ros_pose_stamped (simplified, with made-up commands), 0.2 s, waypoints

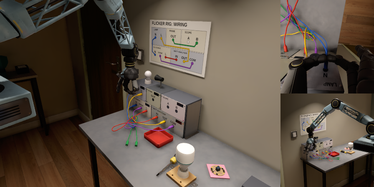R 827 109 139, -2 0 -100, 17 98 0, 0, tips 0 -12 159, 30 95 176, 0 7 162, -30 96 176. Base. Camera -19 -688 620, 71 59 -38, 64 -77 -1
pose: {position: {x: 0.8267, y: 0.1087, z: 0.1393}, orientation: {x: -0.087, y: -0.996, z: 0.000, w: 0.012}}
gripper: {position: 0.0000}
thumb: {thumb_x: 0.0000, thumb_y: -0.0118, thumb_z: 0.1594}
index: {index_x: 0.0303, index_y: 0.0954, index_z: 0.1758}
middle: {middle_x: 0.0000, middle_y: 0.0073, middle_z: 0.1620}
ring: {ring_x: -0.0303, ring_y: 0.0955, ring_z: 0.1761}
base: {forward: 0.0000, left: 0.0000, turn_left: 0.000}

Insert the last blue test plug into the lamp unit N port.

pose: {position: {x: 0.8401, y: 0.1062, z: 0.1450}, orientation: {x: -0.079, y: -0.997, z: 0.001, w: 0.000}}
thumb: {thumb_x: 0.0000, thumb_y: 0.0073, thumb_z: 0.1446}
index: {index_x: 0.0303, index_y: 0.0950, index_z: 0.1760}
middle: {middle_x: 0.0000, middle_y: -0.0234, middle_z: 0.1373}
ring: {ring_x: -0.0303, ring_y: 0.0958, ring_z: 0.1756}
base: {forward: 0.0003, left: 0.0000, turn_left: 0.000}
